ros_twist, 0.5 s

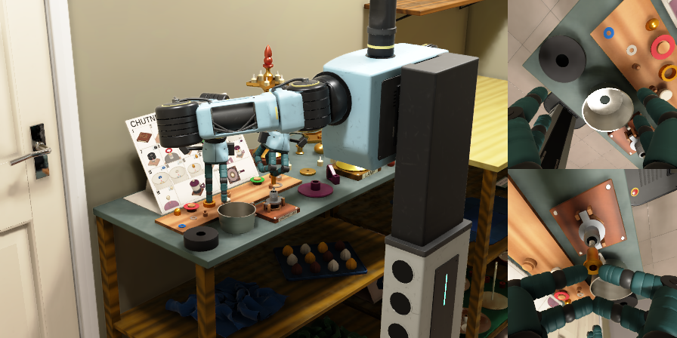R 390 22 113, 11 28 -95, -92 39 1, 9, tips 19 -12 109, 19 14 110, -19 6 107, -19 -6 107. L 403 200 129, 0 0 -100, 74 -68 0, 101, tips 18 59 131, 19 -59 131, -19 -59 131, -19 59 131. Base. Camera -919 1446 887, 64 -67 -36, -73 -69 -1

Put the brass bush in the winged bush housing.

right_twist: {linear: {x: 0.000, y: -0.001, z: -0.023}, angular: {x: 0.01, y: 0.03, z: 0.00}}
right_gripper: {position: 0.000}
right_thumb: {thumb_x: 0.000, thumb_y: 0.000, thumb_z: 0.000}
right_index: {index_x: 0.000, index_y: 0.000, index_z: 0.000}
right_middle: {middle_x: 0.000, middle_y: 0.000, middle_z: 0.000}
right_ring: {ring_x: 0.000, ring_y: 0.000, ring_z: 0.000}
left_twist: {linear: {x: 0.000, y: 0.000, z: 0.000}, angular: {x: 0.00, y: 0.00, z: 0.00}}
left_gripper: {position: 0.102}
left_thumb: {thumb_x: 0.000, thumb_y: 0.000, thumb_z: 0.000}
left_index: {index_x: 0.000, index_y: 0.000, index_z: 0.000}
left_middle: {middle_x: 0.000, middle_y: 0.000, middle_z: 0.000}
left_ring: {ring_x: 0.000, ring_y: 0.000, ring_z: 0.000}
cmd_vel: {linear: {x: 0.000, y: 0.000}, angular: {z: 0.000}}
